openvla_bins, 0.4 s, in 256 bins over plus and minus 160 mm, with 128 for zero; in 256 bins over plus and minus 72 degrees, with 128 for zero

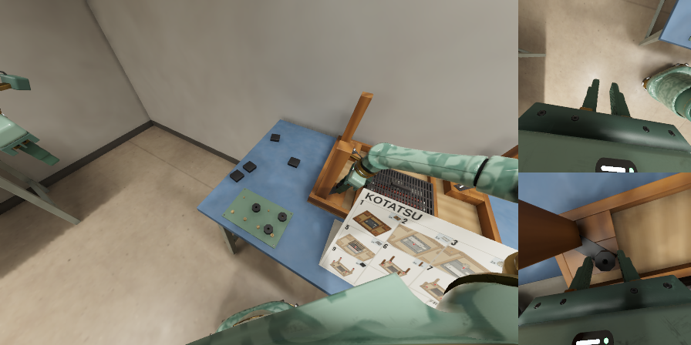R 333 55 699, -21 51 83, 56 -64 53, 45. L -493 -37 399, -10 48 87, 87 47 -16, 21. Base. Head -15 50. Camera 640, 0 -64 -77

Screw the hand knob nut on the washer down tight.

128 127 128 128 76 67 103 128 128 128 128 128 128 48 128 128 128 128 128
